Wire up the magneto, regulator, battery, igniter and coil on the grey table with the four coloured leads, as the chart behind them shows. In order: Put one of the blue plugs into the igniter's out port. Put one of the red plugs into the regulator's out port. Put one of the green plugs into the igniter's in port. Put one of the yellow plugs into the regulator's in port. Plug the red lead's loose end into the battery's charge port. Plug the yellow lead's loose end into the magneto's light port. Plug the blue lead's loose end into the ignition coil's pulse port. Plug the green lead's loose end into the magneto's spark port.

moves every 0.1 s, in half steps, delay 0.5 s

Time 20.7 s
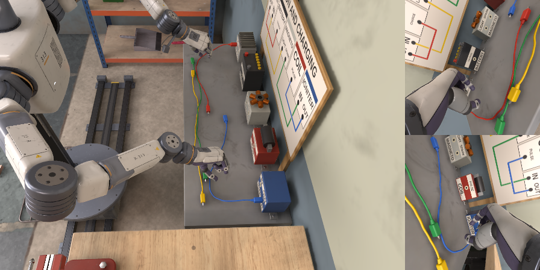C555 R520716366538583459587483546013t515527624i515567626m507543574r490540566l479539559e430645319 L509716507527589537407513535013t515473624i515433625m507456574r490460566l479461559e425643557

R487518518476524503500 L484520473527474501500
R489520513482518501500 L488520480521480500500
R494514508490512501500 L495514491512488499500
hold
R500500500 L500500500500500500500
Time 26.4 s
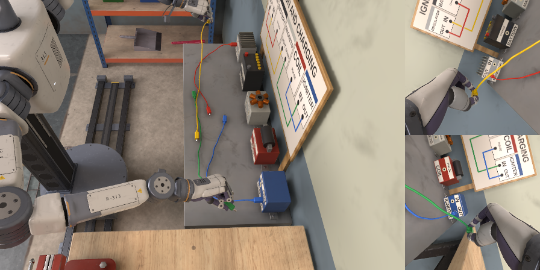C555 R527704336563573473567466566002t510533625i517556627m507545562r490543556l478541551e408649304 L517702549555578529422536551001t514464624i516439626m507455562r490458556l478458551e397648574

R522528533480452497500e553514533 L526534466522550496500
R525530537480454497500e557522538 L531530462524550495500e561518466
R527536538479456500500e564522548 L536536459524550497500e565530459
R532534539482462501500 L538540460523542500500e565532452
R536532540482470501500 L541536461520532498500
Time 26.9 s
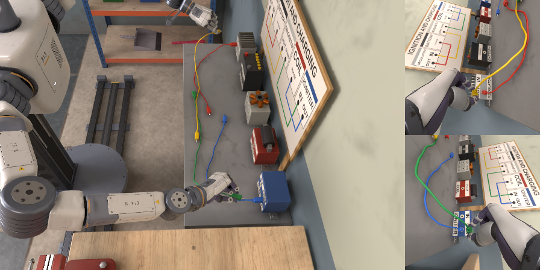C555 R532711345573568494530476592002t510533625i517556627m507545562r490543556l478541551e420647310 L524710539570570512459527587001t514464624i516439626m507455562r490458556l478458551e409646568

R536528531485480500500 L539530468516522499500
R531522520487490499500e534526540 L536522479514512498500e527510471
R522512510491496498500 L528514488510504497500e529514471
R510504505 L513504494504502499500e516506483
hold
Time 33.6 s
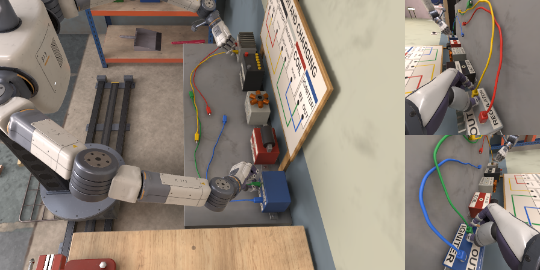C555 R550722360573568501499500600009t513528626i516558627m507545562r490543556l478542551e443657332 L544722526574567498503500600006t517467624i516436626m507455562r490457556l478458551e437658545

R453460555530526504500r500500502l500500502 L471464492488490495500m500500502
R453468569531534508500r500500502 L471468487489484497500m500500502r500500502
R456476579529540513500r500500502 L471476485489480497500r500500501
R457482583524544518500m500500501r500500502 L471480485489478497500
R457486589516546520500 L473480485491476498500m500500501l500500501
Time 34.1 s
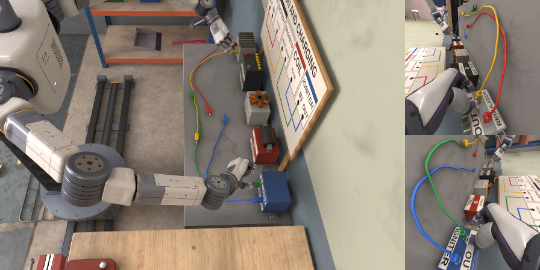C555 R545716364574567505501491600015t515526624i515568626m506543571r490540562l478539558e436652324 L540717525575566494504505600014t516473624i515433626m506456572r490460564l479461557e431654551

R458490593509548523500e532452541 L474482482494474500500
R460496594498550523500e550452565 L476486482499472502500
R464504591488550522500e562464584 L478490481501472504500
R466508593476548517500e571472611 L480494481504474505500
R469512588468546513500e571476634 L481498483506476507500
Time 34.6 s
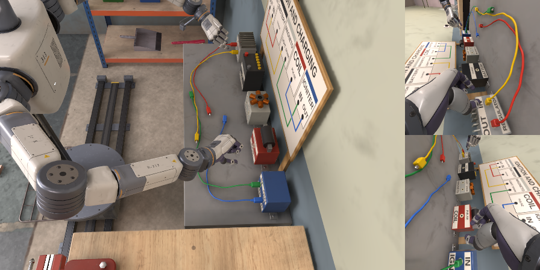C555 R533709383567574498537470588014t515527624i515567625m506543574r490540565l478539559e432645320 L533710522577563501487515598013t516473624i515433626m506456574r490460566l479461559e420649562

R474514582467544507500e566484650 L483498484508478506500
R480516574467544501500e553496656 L486500487510480507500
R483520565470542498500e541524644 L490504486510484507500
R488522553474540497500e530550618 L493508490510486505500e518474476
R496524537483534499500e518564584 L494512493510490505500e516488483
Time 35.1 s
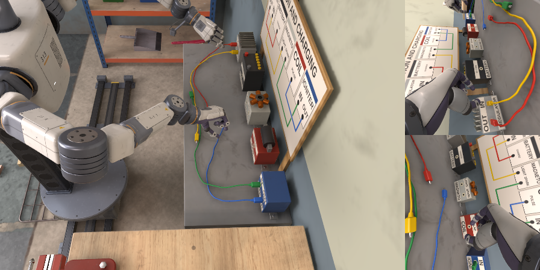C555 R522709406545582466575486564014t515527624i515567625m506543574r490540565l478539559e448636345 L526707518573565520463514592013t516473624i515433626m506456574r490460566l479461560e417640562

R499526525489526499500e511562559 L495514495508494506500e511494488
R501518512493514498500e504538530
hold
hold
R500500500500500500500
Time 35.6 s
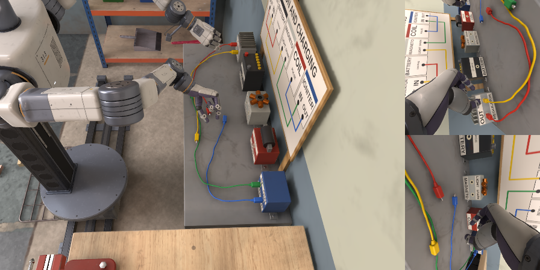C555 R516714422524570433594500533014t515527624i515567625m506543574r490540565l478539559e458643377 L523708515565567536448504586013t516473624i515433626m506456574r490460566l479461560e422632556

hold
B500501500
B500509500
B500524500
L499502504 B500539501
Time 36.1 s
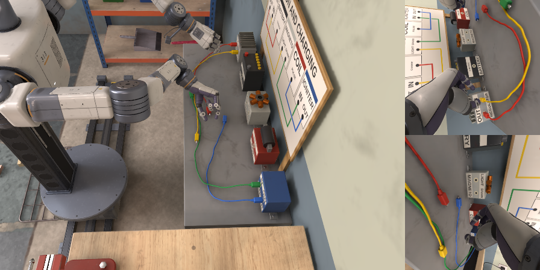C555 R516716424518567428597500524014t515527624i515567625m506543574r490540565l478539559e459648382 L522709515563567539447500585013t516473624i515433626m506456574r490460566l479461560e423631556

B501545501
B501542501
B500530500
L499496490502500499500 B500513500
hold
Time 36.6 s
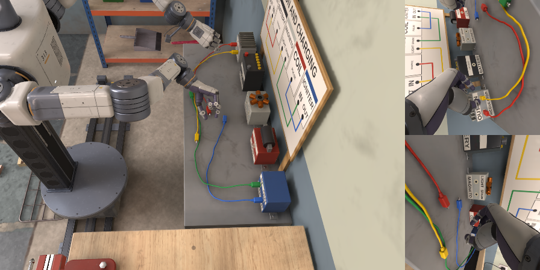C555 R516717430518567428597500524014t515527624i515567625m506543574r490540565l478539559e458648391 L522709520563567540447500585013t516473624i515433626m506456574r490460566l479461560e422631565

hold
hold
hold
hold
hold
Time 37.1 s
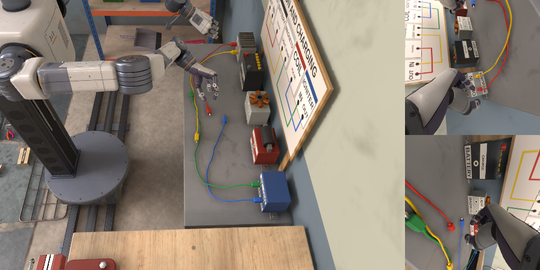C555 R515716448518567428597501525014t515527624i515567625m506543574r490540565l478539559e458648405 L521710539563567539447501585013t516473624i515433626m506456574r490460566l479461560e421632579

hold
hold
hold
R501516502
R500532500
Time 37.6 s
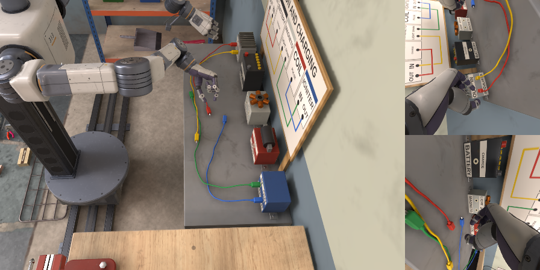C555 R515717447518567428597500525014t515527624i515567625m506543574r490540565l478539559e458648404 L521709538563567540447500585013t516473624i515433626m506456574r490460566l479461560e421632578

R498546501
R500546500500502500500
R501544502
R501536502e499542496
R498528501
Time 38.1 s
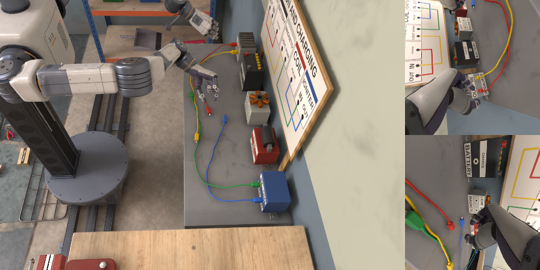C555 R516718447518567428597500525014t515527624i515567625m506543574r490540565l478539559e458649404 L521709537563567540447500585013t516473624i515433626m506456574r490460566l479461560e421632578

R499520498
R502506499
R500504500
hold
hold
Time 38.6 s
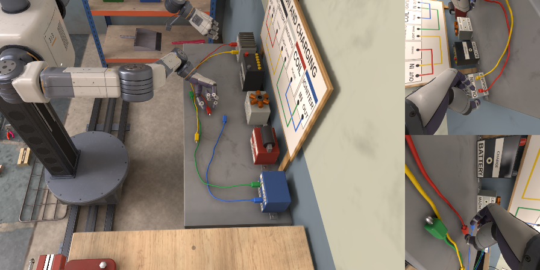C555 R515730447517567428597501524014t515527624i515567625m506543574r490540565l478539559e458660406 L521710537563567539447500585013t516473624i515433626m506456574r490460566l479461560e421632578

hold
Rt500503500i500495500
hold
Rt500503501i500495500
Rt500503501i501494500
Rt500504500i501494500
Rt500506500i501494500
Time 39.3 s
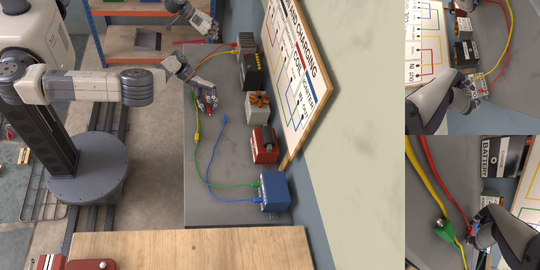C555 R515731447517567428597500524014t515527624i515567625m506543574r490540565l478539559e458661406 L521709537563567540447500585013t516473624i515433626m506456574r490460566l479461560e421632578

Rt500506500i501493500
Rt500505499i501494498
Rt501511496i502487495m500500497r500500498l501500498
Rt502518493i503481491r500500497
Rt501513495i502486494m500500497l501500497
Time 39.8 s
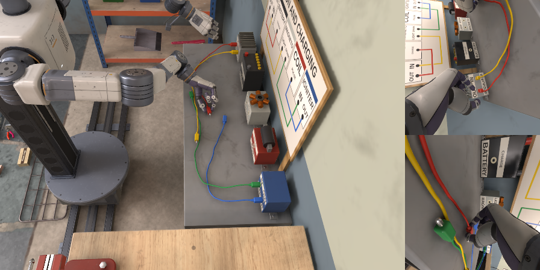C555 R515731447517567428597500524005t515531625i516560626m506543574r490540565l478539559e458661406 L521709537563567540447500585013t516473624i515433626m506456574r490460566l479461560e421632578

Rt501511496i502489496m500500497r500500497
R501494502501496498500t501508498i501492498m500500497r500500497l500500498
R502480506501492498500m500500497l500500498
R503468512503484497500m500500497r500500497l500501498
R505466519506474498500m500500497l500501498
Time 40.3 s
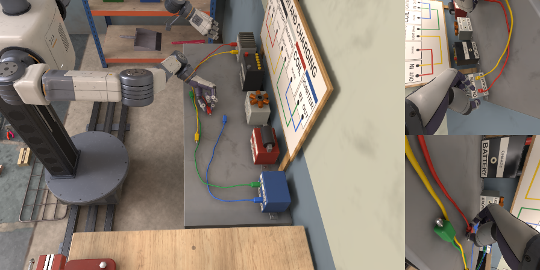C555 R515731447517567428597500524003t515533624i516557625m506544572r490540563l479539557e458661406 L521709537563567540447500585013t516473624i515433626m506456574r490460566l479461560e421632578

R508470527509462502500
R511472532511456501500m500500497r499501498l500501498
R512476536511452501500t501510497i501491497m500500497e496474457
R515480539511448501500t501509497i501492497e495476462
R518484543511448501500t502511497i502490496m500501498r500501499l500501499
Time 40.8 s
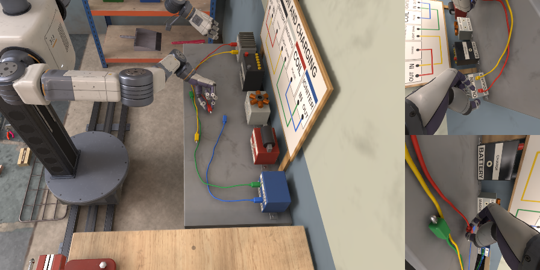C555 R516727449525568431595498532004t515532624i516558626m506544567r491540559l479540554e458657402 L521709537563567540447500585013t516473624i515433626m506456574r490460566l479461560e421632578

R520488542509448502500t502513496i502488495
R523488543508448500500t502514496i503486495r500502499
R525492545508446498500t502516495i503485495e497498482
R526496547507446496500t502518494i503483494e498496494
R528500546505448495500t502519494i502482493
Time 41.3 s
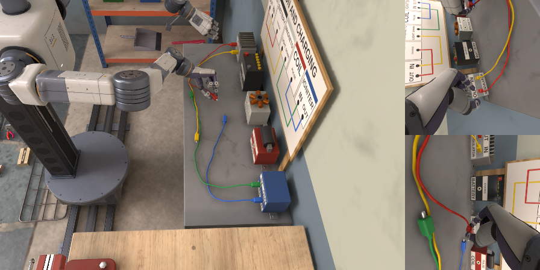C555 R520721459549573453573495568004t515532624i516558626m506544564r490541557l478541552e457651392 L521709537563567540447500585013t516473624i515433626m506456574r490460566l479461560e421632578

R530502548502450493500
R534504546500452492500
R535508542497456490500
R534510538497462490500
R532514531497472490500
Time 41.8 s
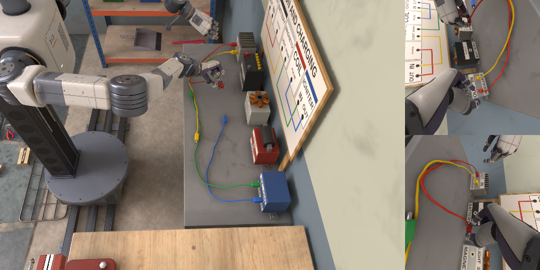C555 R527719472565574485533489594003t515533624i518557626m506545563r490543556l478542551e457650389 L521709537563567540447500585013t516473624i515433626m506456574r490460566l479461560e421632578

R529516521498484492500t503513496i501488495
R520514511t503511497i501489496
Rt503508498i500492497
hold
hold
